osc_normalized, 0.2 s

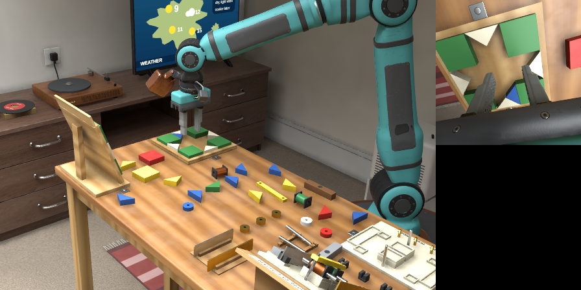R 580 -373 69, 0 0 -100, 99 10 0, 40. Base. Camera 1343 897 702, -51 -75 -42, -83 55 3

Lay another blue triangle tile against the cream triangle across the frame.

[0.009, 0.283, 0.000, -0.004, 0.005, -0.018, 0.27, 0.000, 0.000, 0.000]
